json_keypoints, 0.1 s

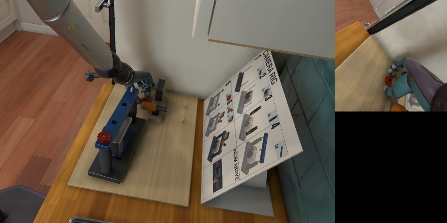R 493 412 26, 44 5 -90, -10 100 1, 42, tips 14 19 124, 24 75 126, 6 75 125, -10 41 66, -21 39 59. Camera 753 -267 643, -18 72 -68, 94 33 10
{"arm": {"points": [440.8, 406.4, 134.1, 496.3, 381.6, 26.1, 490.4, 442.9, 26.6], "thumb": [14.4, 18.6, 124.1], "index": [23.5, 75.2, 125.6], "middle": [6.1, 75.2, 125.3], "ring": [-9.7, 40.6, 66.3], "little": [-21.2, 38.7, 59.3]}}

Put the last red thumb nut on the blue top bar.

{"arm": {"points": [442.6, 405.7, 130.9, 498.0, 378.8, 23.3, 492.2, 441.0, 22.9], "thumb": [14.5, 18.4, 124.1], "index": [24.1, 77.1, 126.1], "middle": [6.0, 75.0, 124.6], "ring": [-9.7, 40.6, 66.4], "little": [-21.0, 38.6, 59.2]}}
